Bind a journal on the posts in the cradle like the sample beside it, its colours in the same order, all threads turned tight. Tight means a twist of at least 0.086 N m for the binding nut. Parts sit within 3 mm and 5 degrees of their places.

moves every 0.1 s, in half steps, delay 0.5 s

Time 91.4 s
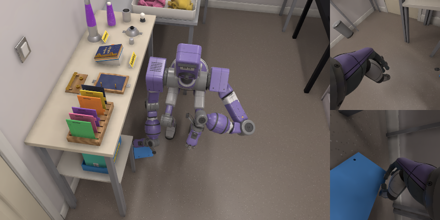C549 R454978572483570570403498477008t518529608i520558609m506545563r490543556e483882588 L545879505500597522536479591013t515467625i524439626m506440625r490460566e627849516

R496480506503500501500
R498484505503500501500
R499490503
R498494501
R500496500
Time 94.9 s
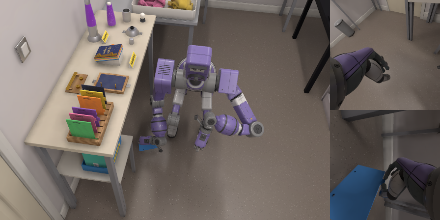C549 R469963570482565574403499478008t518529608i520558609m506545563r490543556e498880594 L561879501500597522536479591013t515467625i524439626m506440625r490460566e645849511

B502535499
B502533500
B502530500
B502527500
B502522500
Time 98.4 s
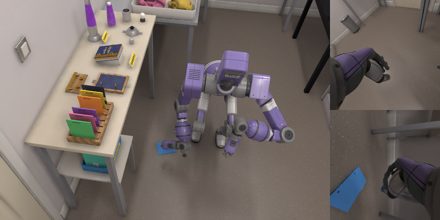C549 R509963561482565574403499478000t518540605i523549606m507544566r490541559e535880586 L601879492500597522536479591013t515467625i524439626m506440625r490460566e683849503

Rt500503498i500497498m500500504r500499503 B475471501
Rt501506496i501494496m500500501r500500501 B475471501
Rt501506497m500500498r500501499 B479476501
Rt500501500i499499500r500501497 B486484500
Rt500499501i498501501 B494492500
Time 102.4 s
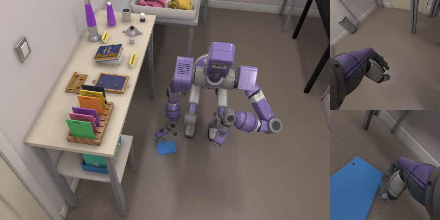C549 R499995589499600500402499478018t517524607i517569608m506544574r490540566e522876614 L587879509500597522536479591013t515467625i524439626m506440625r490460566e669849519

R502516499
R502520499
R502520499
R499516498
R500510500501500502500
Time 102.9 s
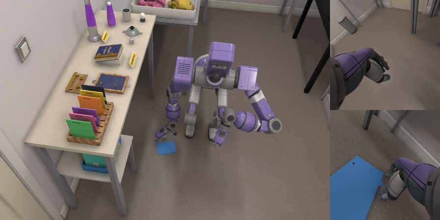C549 R498996589498600500402498478018t517524607i517569608m506544574r490540566e522877612 L587879509500597522536479591013t515467625i524439626m506440625r490460566e669849519

R500508500
hold
Rt500502501i500497501
Rt500504501i500496501
hold
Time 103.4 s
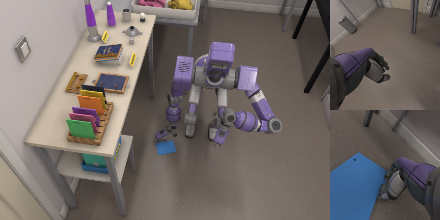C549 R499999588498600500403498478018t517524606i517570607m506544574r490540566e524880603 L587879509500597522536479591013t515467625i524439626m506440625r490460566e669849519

Ri500495501
hold
Ri500495501
Rt500500501
Ri501495500
Ri501495500
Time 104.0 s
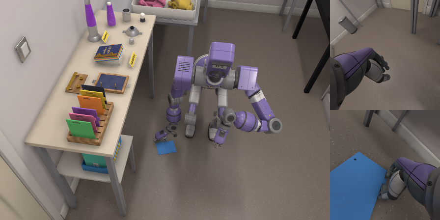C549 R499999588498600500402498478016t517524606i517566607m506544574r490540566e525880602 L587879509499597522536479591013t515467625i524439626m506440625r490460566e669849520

hold
R500502500500500500500i500496501
Ri500496501
Ri500496501
Ri501495500
hold
Ri500495500
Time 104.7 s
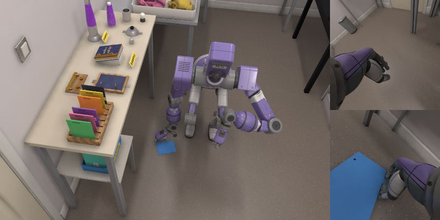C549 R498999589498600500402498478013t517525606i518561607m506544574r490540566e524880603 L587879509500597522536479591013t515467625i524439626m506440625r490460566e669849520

R502504499i500495500
hold
Ri501496500
Rt499502500i500499500
Rt500505499i501496498m500500498r500500498
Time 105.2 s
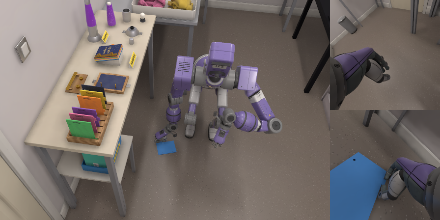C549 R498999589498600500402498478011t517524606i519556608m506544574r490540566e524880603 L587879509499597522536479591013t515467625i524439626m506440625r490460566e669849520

Rt500508498i501494496m500500497r500500497
Ri501492496m500500497
Rt500506498m500500497r500500497
Rm500500497r500500497
Rm500500497
Rm500500497r500501497
hold
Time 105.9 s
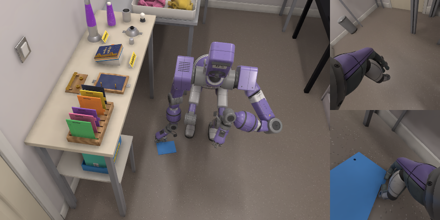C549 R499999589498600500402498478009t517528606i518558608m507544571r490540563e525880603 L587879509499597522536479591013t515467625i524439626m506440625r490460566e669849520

Rm500500497r500501497
Re491504480
Rm500500497r500501498
Re490504476
hold
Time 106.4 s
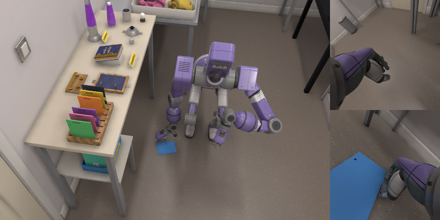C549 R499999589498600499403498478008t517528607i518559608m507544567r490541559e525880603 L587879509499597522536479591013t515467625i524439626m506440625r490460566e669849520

Re492504475
hold
Re497504478
R496504499503502501500
R496502499
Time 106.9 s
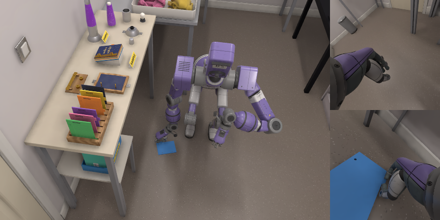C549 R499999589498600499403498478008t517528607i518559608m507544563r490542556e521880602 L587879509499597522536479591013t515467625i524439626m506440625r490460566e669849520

R497498499507502502500
R497494497510500503500
R499488498513500502500
R499484498516500503500m500501499r500501499
R503480497520500502500t499504496
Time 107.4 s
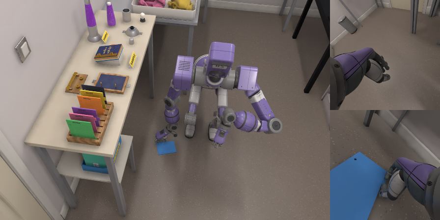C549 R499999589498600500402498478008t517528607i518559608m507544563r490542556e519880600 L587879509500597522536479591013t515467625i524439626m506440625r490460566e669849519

R502478495522500503500
R501474491525500504500
R501474489525500506500t499503497i502491495
R502472489527500505500
R504474486529502505500
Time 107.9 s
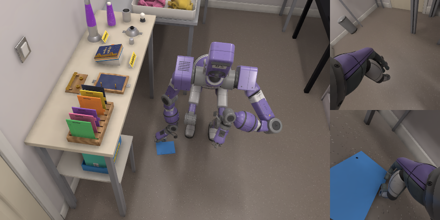C549 R499997588496599513402499478008t518529607i518559609m507545562r490543556e513878603 L587879509500597522536479591013t515467625i524439626m506440625r490460566e669849519

R506474485529502505500
R510474486528502503500i502490494
R511476483528504503500
R516476480527508504500t499504497
R521480480525510504500
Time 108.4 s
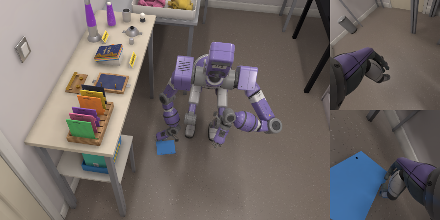C549 R499989586491592539402500479008t518529607i518559609m507545562r490543555e510878602 L587879509500597522536479591013t515467625i524439626m506440625r490460566e669849519

R526482478524514502500
R535484473522518501500
R547488471516522499500
R558492472514526497500t500503499i501485493e537510441
R566496475514526497500i502480491e538506438 L502506499501502502500t500505500i499496500m500495500
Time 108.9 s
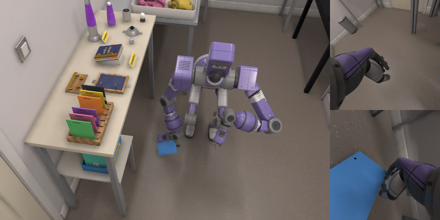C549 R502983583491581558401501483008t518529608i519559609m507545562r490543555e513880595 L587879509500597522536479591013t515467625i524439626m506440625r490460566e669849519

R573498477509528497500e543506445 L504520501499506504500t500506500i499495500m500494500
R578500482506530494500e548506454 L510540503498512511500i500496500
R549496481504530501500t501503500i501494498e534498457 L515562507496518518500
R549496481504528499500t500497502i499504504m500498509r500497508 L520578508493522523500
R537496485502522499500t500500502m500498512r500497511 L517564507494520519500
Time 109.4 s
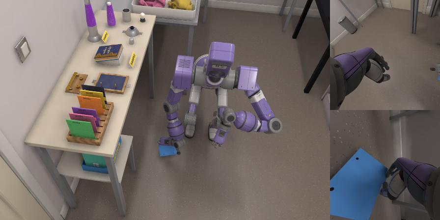C549 R509978576502571571400499503010t517534604i516572614m507545562r490543555e519882582 L587879509499597522537479591015t515468625i524438626m506438625r490460566e669849520

Rt500502501
L503506501
Rt500504500
Rt500505500 L500500500
Rt500505500 L500500500
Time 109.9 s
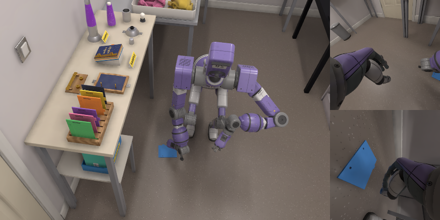C549 R526978571521568571404502527000t518533606i520550607m507543570r490540562e528882571 L590894510489597520553489584024t515473625i524434626m506434625r490460566e684847534

R494500500497494499500t500505500
R487498500494486496500t500500499i500498499
R475498502491474492500t500501498i500496498m500500498r500500498
R465496502486464490500m500500497r500500497
R458496502483458489500m500500497
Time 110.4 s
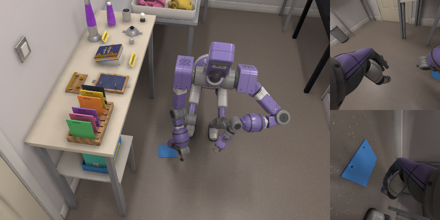C549 R526978571522568570404502528000t518539606i519552608m507543574r490540566e529882571 L590895511488597519554490584024t515473625i524434626m506434625r490460566e684846535

R456496502483456489500m500500497r500500497
R458496502483454487500t501503499
R463498502481454488500m500501498r500501498
R471500502481454488500
R478500499481452488500
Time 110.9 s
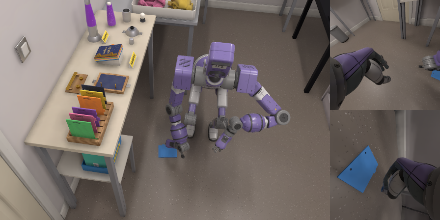C549 R519977571509573567401510503000t517539606i519550608m507543571r490540564e519882583 L590895511488597519554490584024t515473625i524434626m506434625r490460566e684846535

R484502497483454487500e450476528
R489504498483454487500e453474523
R489504498481454488500t500502499i500499499e456474519
R489502499481454488500
R491502499483454487500
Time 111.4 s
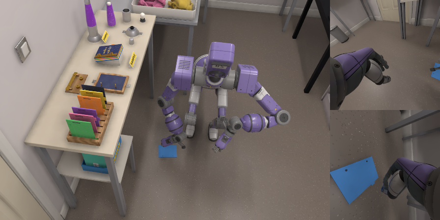C549 R509977571492583555410518460000t518539606i519550608m507544569r490541561e505877596 L590895511488597519553490584024t515473625i524434626m506434625r490460566e684846535

R493504498483454487500
R503506497481454488500
R509508497481454488500
R517510494481452488500
R521512493483454487500e490494497
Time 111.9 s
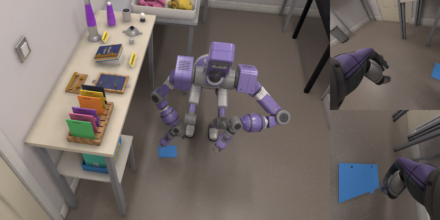C549 R506978569482592535438517423000t517539606i519551608m507544569r490541561e493870602 L590895511488597519554490584024t515473625i524434626m506434625r490460566e684846535

R523512494483456487500e493498492
R521510493483458487500
R517508494486466490500t500501499
R511504496492478494500
R508502497495490498500
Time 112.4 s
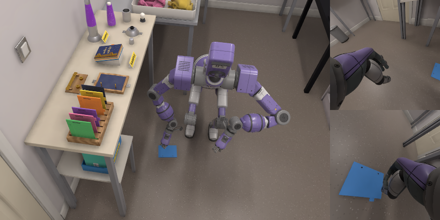C549 R509980567483598512477508403000t517539606i519551608m507544569r490541561e489867604 L590895511488597519554490584024t515473625i524434626m506434625r490460566e684846535

R502500499497496499500
hold
R499500498
hold
Rt500498504i499507505m499500503
